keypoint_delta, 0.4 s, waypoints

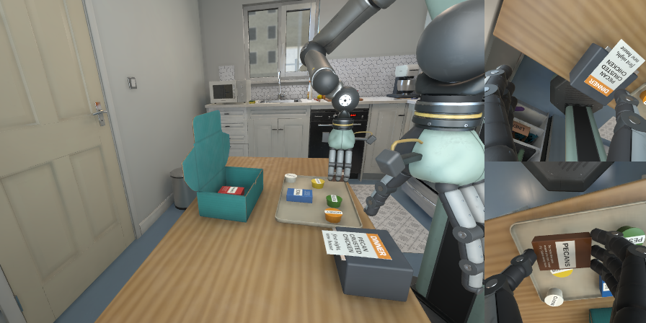R 307 289 717, 0 100 1, -34 0 -94, 69, tips 0 -47 145, 23 40 147, 0 40 147, -23 40 147. L 232 201 267, 0 100 0, -33 0 95, 126, tips 0 76 145, 23 -74 147, 0 -74 147, -23 -74 147. Base. Camera 359, -1 32 95, 100 4 0

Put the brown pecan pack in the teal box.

R351465490510501481494501519t500509500i500496500m500494499r500495500 L500500500 B500500500
